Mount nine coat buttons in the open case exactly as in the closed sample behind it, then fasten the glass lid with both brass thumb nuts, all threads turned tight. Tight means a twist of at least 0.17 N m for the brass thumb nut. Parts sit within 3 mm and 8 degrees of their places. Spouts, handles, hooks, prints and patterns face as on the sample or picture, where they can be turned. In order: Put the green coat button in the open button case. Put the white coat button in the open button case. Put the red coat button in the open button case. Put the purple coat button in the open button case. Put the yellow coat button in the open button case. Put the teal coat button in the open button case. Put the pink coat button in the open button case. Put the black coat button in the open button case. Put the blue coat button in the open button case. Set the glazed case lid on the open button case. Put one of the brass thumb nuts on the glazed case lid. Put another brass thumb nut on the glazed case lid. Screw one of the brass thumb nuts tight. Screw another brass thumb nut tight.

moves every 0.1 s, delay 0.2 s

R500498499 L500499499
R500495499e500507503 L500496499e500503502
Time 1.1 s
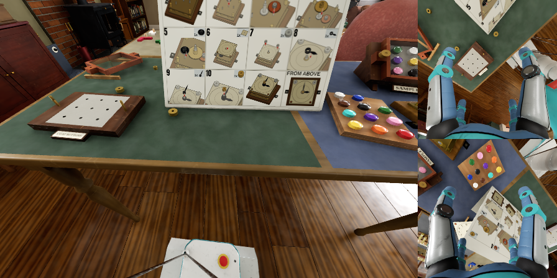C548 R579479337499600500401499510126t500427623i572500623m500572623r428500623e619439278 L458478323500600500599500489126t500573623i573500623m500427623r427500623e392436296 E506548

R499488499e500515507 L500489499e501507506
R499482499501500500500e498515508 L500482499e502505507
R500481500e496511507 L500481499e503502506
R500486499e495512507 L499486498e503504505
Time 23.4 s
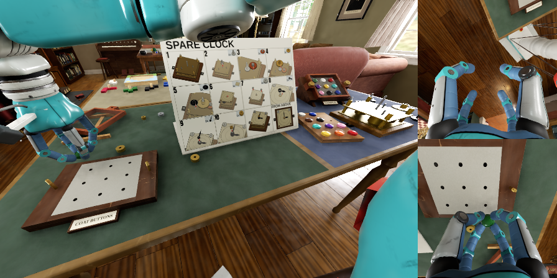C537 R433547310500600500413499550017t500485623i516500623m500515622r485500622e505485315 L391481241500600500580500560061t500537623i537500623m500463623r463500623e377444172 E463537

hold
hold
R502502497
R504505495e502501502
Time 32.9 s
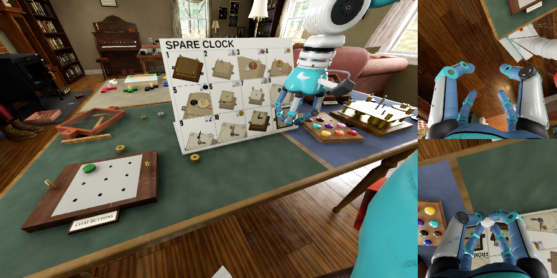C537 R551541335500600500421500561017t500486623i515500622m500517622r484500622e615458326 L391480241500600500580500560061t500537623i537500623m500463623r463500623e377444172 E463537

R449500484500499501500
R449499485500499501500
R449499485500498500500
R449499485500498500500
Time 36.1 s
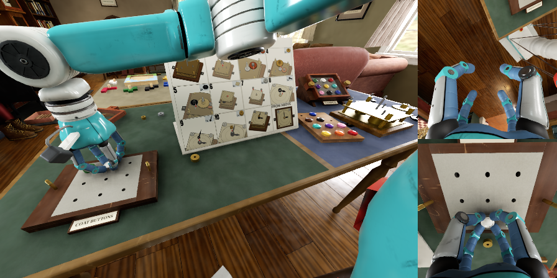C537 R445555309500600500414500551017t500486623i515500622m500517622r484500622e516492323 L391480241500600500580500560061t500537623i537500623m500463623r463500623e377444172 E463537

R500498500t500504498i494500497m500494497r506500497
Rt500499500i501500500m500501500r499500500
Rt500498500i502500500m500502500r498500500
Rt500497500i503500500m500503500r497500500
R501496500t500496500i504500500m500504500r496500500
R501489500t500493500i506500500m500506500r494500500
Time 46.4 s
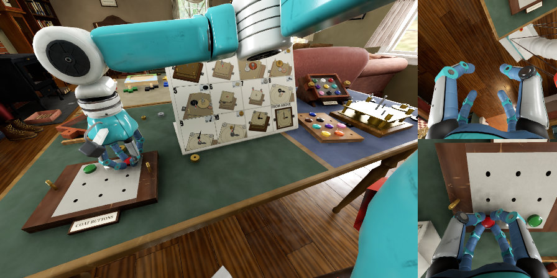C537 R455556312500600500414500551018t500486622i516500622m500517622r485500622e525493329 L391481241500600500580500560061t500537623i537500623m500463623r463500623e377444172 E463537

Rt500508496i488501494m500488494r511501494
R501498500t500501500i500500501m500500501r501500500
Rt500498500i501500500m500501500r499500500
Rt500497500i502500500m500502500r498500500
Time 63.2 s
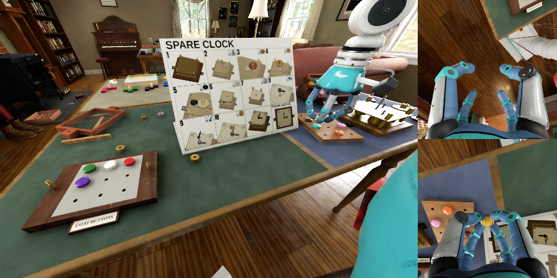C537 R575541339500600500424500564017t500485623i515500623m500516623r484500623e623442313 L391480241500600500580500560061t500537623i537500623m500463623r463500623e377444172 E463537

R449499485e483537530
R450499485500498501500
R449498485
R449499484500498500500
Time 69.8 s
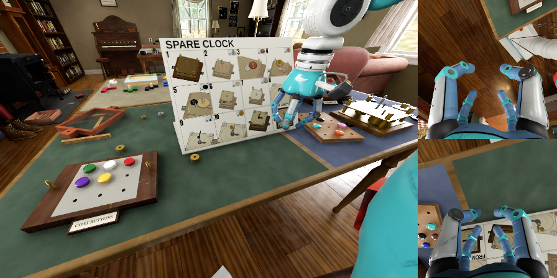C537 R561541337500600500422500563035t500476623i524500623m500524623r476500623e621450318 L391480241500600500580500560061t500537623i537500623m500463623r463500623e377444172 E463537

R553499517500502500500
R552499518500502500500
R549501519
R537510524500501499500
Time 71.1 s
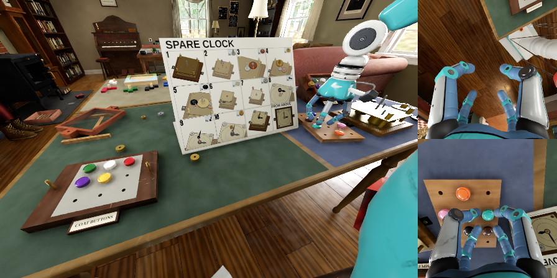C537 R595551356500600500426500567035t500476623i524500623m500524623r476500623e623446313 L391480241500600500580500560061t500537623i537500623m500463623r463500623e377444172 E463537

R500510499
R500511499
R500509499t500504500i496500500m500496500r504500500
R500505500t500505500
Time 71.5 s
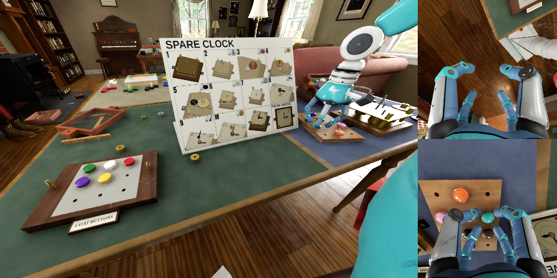C537 R595555356500600500427500568035t500476623i524500623m500524623r476500623e623448315 L391480241500600500580500560061t500537623i537500623m500463623r463500623e377444172 E463537

R500502500t500505500i495500500m500495500r504500500
Rt500505500i495500500m500496500r504500500
Rt500505500i495500500m500496500r504500500
Rt500505500i495500500m500496500r504500500
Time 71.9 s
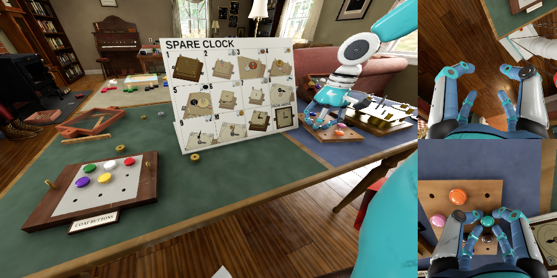C537 R595556356500600500427500568025t500482623i519500623m500520623r480500623e623450315 L391480241500600500580500560061t500537623i537500623m500463623r463500623e377444172 E463537

Rt500501500i497500500m500495500r504500500
R500499499i501500500m500501500r504500500
R500492499500499500500t500502499i497500499m500498499r501500499
R501482498500498500500t500509496i488500494m500489495r510500495
R502468493500498500500t500515492i478500488m500480489r518500490
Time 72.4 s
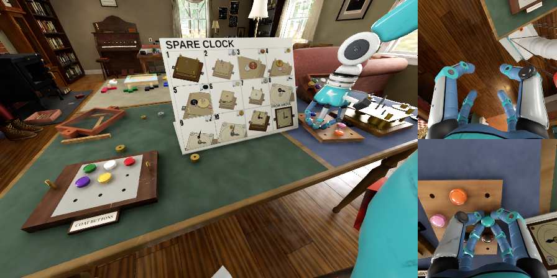C537 R595556356500600500427500568022t500483624i518500624m500519624r483500623e623448315 L391480241500600500580500560061t500537623i537500623m500463623r463500623e377444172 E463537

R500461485500498500500t500518490i475500485m500475486r523500487
R486470477m500476486r522500487
R471485473500498500500
R459494476t500516491
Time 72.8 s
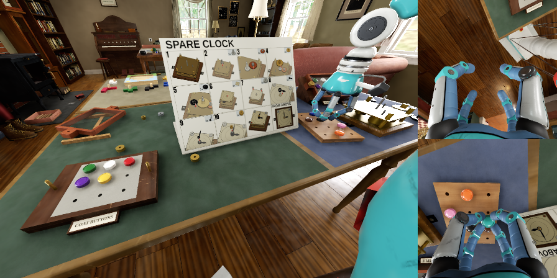C537 R594543351500600500425500566018t500486623i516500623m500517623r485500622e623437309 L391480241500600500580500560061t500537623i537500623m500463623r463500623e377444172 E463537

R453497481500498500500
R450499483
R450499483500498500500
R450499484500498501500
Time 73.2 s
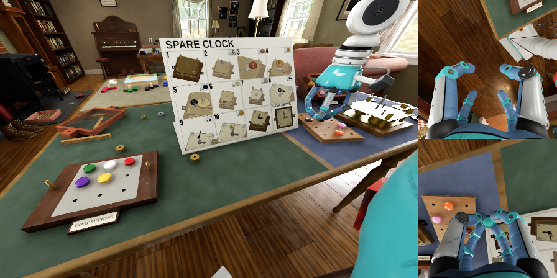C537 R576541342500600500423500564018t500486623i516500623m500517623r485500622e623442313 L391480241500600500580500560061t500537623i537500623m500463623r463500623e377444172 E463537

R451499484500498501500e484534527
R451499484
R450498484500498500500
R451499483500498500500
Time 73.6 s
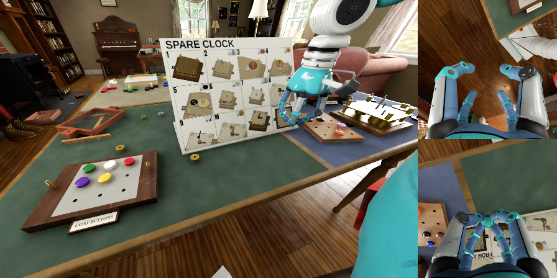C537 R554541334500600500421500562018t500486623i516500623m500517623r485500622e617457324 L391480241500600500580500560061t500537623i537500623m500463623r463500623e377444172 E463537

R450499484500498500500
R450499484
R451499484500498500500
R451499484
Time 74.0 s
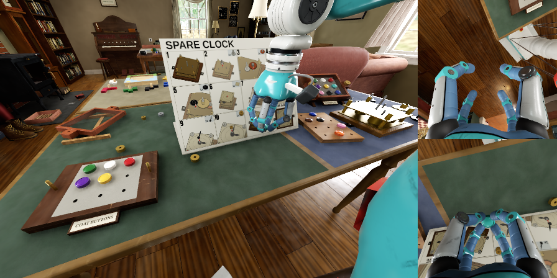C537 R532541327500600500420500559018t500486623i516500623m500517623r485500622e600474336 L391481241500600500580500560061t500537623i537500623m500463623r463500623e377444172 E463537

R450499484500498501500
R450499483
R451499483501498500500
R451499483501498500500
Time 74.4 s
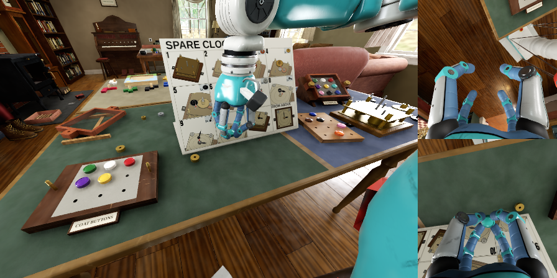C537 R510541320500600500418500557018t500486623i516500623m500517623r485500622e576485341 L391481241500600500580500560061t500537623i537500623m500463623r463500623e377444172 E463537

R450499484500498501500
R450498484500498501500e447504494
R451499483e447501491
R451499483500498500500
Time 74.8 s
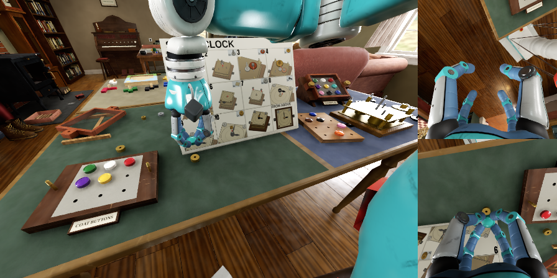C537 R488541313500600500417500555018t500486623i516500623m500517623r485500622e552489340 L391481241500600500580500560061t500537623i537500623m500463623r463500623e377444172 E463537

R451500484
R455505485500498501500
R462512487
R477515492500498501500
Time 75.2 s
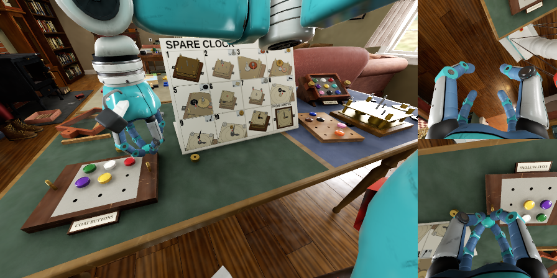C537 R466541306501600500415501553018t500486623i516500623m500517623r485500622e531490333 L391480241500600500580500560061t500537623i537500623m500463623r463500623e377444172 E463537

R490515496
R498509499i477501486r522501486
hold
R501499499
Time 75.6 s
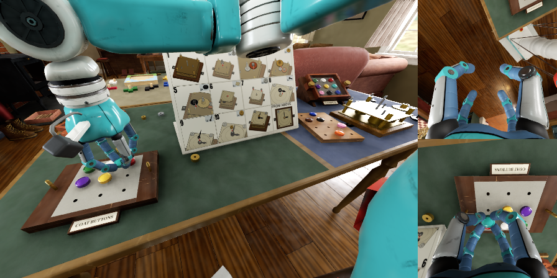C537 R457548303500600500414500551018t500486623i516500623m500517623r485500622e525493329 L391480241500600500580500560061t500537623i537500623m500463623r463500623e377444172 E463537

Ri477501486r522501487
R501500500
R501506499
R502511499i477501486r522501487
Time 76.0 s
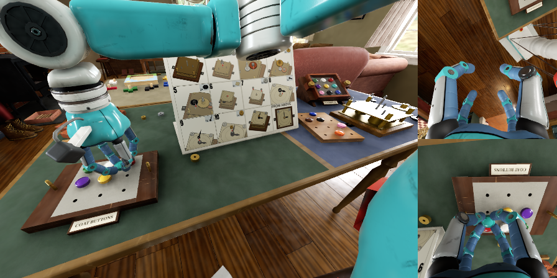C537 R457548303500600500414500551018t500486623i516500623m500517623r485500622e526493329 L391480241500600500580500560061t500537623i537500623m500463623r463500623e377444172 E463537

R501511499i477501486m501476485r522501487
R501509499i477501486r522501487
R501507499i477501486r522501487
R500506499i477501486m501476486r522501487
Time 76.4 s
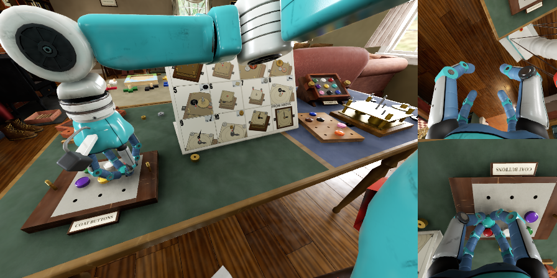C537 R458553303500600500414500551018t500486623i516500623m500517622r485500622e526495328 L391480241500600500580500560061t500537623i537500623m500463623r463500623e377444172 E463537

Ri477501486m501476486r522501487
Ri477501486m501476486r522501487
Ri477502486m501476486r522502487
Ri477502486m501476486r522502487
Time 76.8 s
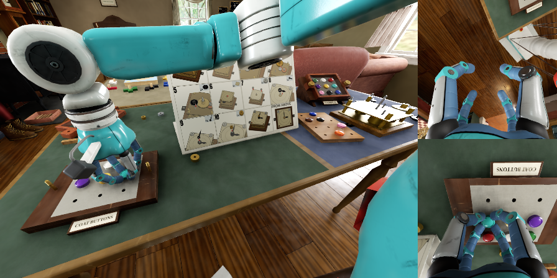C537 R458555303500600500414500551017t500486623i516500623m500517622r485500622e526496328 L391480241500600500580500560061t500537623i537500623m500463623r463500623e377444172 E463537

Rt500512494i482501490m501481490r517501491
Rt500504498i494500497m500493497r506500497
R501499500t500499500i501500500m500501500r499500500
Rt500498500i502500500m500502500r498500500
Rt500497500i503500500m500503500r497500500
R501498499t500496500i504500500m500504500r496500500
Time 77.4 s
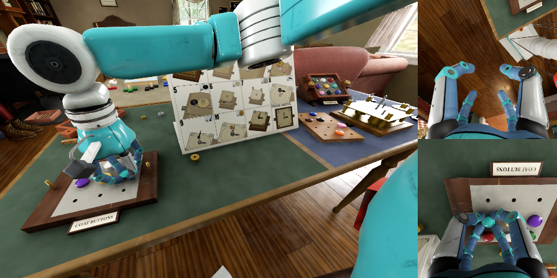C537 R458555303500600500414500551021t500485623i517500623m500519623r483500623e526496328 L391480241500600500580500560061t500537623i537500623m500463623r463500623e377444172 E463537

R500496499t500491500i507500500m500507500r494500500
R500489500i505500500m500505500
R502480500500501500500t500496500m500502500
R510470503
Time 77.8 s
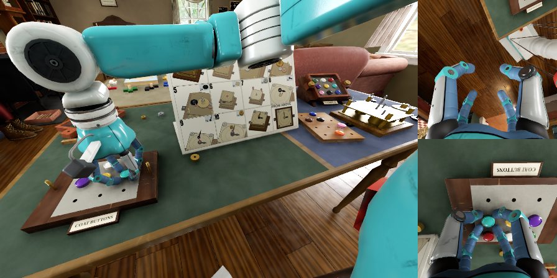C537 R458553303500600500414500551034t500477623i523500623m500524623r478500622e526495328 L391480241500600500580500560061t500537623i537500623m500463623r463500623e377444172 E463537

R521466506500502500500
R536476511
R547490514500502499500e543493520
R552497516500502499500
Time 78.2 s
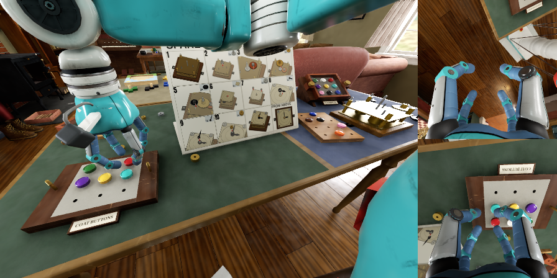C537 R467542306499600500415500553035t500476623i524500623m500525623r476500623e534491335 L391480241500600500580500560061t500537623i537500623m500463623r463500623e377444172 E463537

R552498516
R552499516500502500500
R552499516
R552499516500502500500
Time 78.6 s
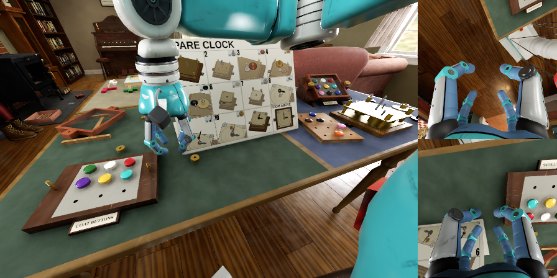C537 R489542313500600500417500555035t500476623i524500623m500525623r476500623e557489341 L391481241500600500580500560061t500537623i537500623m500463623r463500623e377444172 E463537

R551499515
R551499515500502499500
R551499516
R551499516500501500500
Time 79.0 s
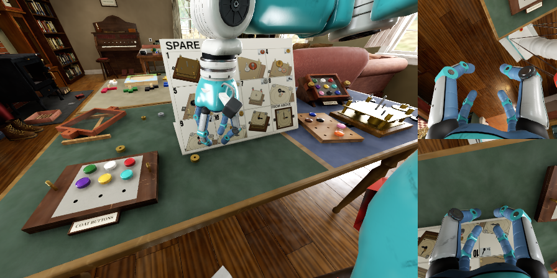C537 R512542320500600500418499558035t500476623i524500623m500525623r476500623e581484341 L391481241500600500580500560061t500537623i537500623m500463623r463500623e377444172 E463537

R551498516499502500500
R552499516
R551499516500502500500
R551499516
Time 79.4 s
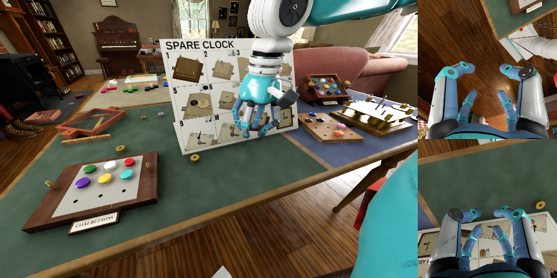C537 R534542328500600500420500559035t500476623i524500623m500525623r476500623e605472333 L391481241500600500580500560061t500537623i537500623m500463623r463500623e377444172 E463537

R551499516500502499500
R552499516
R551499516500502500500
R551499516500502500500
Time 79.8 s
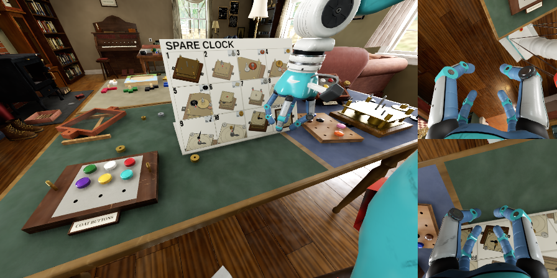C537 R557542335500600500421500561035t500476623i524500623m500525623r476500623e619455321 L391481241500600500580500560061t500537623i537500623m500463623r463500623e377444172 E463537

R551499516500502500500
R552499516
R552499516500502500500
R551499517
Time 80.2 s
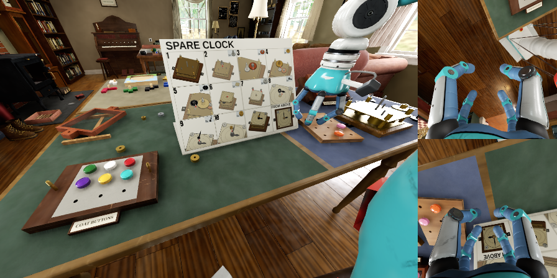C537 R579542342500600500423500563035t500476623i524500623m500525623r476500623e623440311 L391481241500600500580500560061t500537623i537500623m500463623r463500623e377444172 E463537

R550499518500501500500
R551499519500501499500
R550501519500502499500
R544509517500502500500
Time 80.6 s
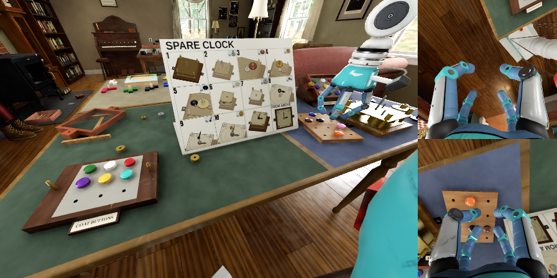C537 R601542350500600500424500565035t500476623i524500623m500525623r476500623e623435307 L391481241500600500580500560061t500537623i537500623m500463623r463500623e377444172 E463537

R536518514500501500500
R522521508500501500500
R509518502
R501510500500501499500
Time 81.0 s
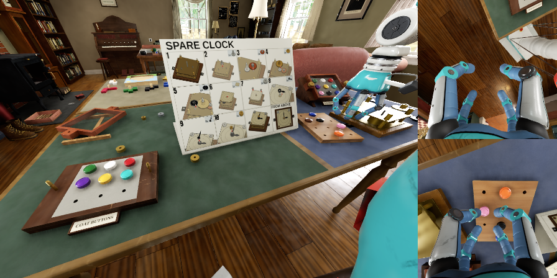C537 R617549357499600500426500567035t500476623i524500623m500525623r476500623e624440309 L391481241500600500580500560061t500537623i537500623m500463623r463500623e377444172 E463537

hold
hold
hold
hold
